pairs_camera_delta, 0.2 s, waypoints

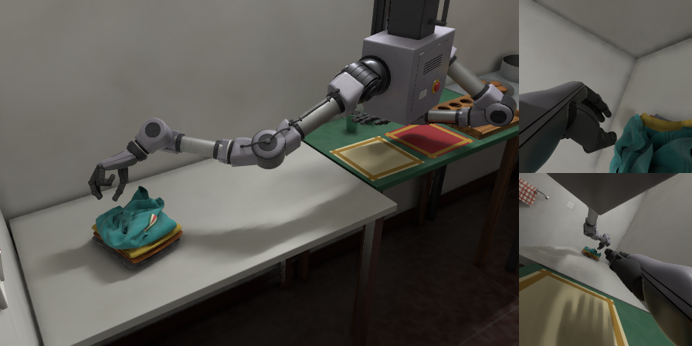R 427 -134 1818, -46 89 10, -77 -34 -55, 29, tips 55 104 74, 30 143 97, 5 154 102, -20 144 98, -44 122 85. L -426 63 1357, -18 98 4, 97 17 19, 26, tips 15 -26 124, 22 -67 126, 5 -67 125, -11 -40 66, -27 -38 60. Base. Camera 1703, -2 -85 -52

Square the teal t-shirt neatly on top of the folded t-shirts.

R: position x=+0 y=+0 z=+0 rotation rx=+0.0 ry=+0.2 rz=+0.3 grip=-1 index index_x=+0 index_y=+0 index_z=+0 middle middle_x=+0 middle_y=+0 middle_z=+0 ring ring_x=+0 ring_y=+0 ring_z=+1 little little_x=+0 little_y=+0 little_z=+0 | L: position x=-5 y=+1 z=-8 rotation rx=+4.1 ry=-4.6 rz=-0.3 grip=+1 thumb thumb_x=+0 thumb_y=+0 thumb_z=+0 index index_x=+1 index_y=+0 index_z=+0 middle middle_x=+0 middle_y=+0 middle_z=+0 ring ring_x=+0 ring_y=+0 ring_z=+0 little little_x=+0 little_y=+0 little_z=+0 | base forward=+0 left=+0 turn_left=+0.0
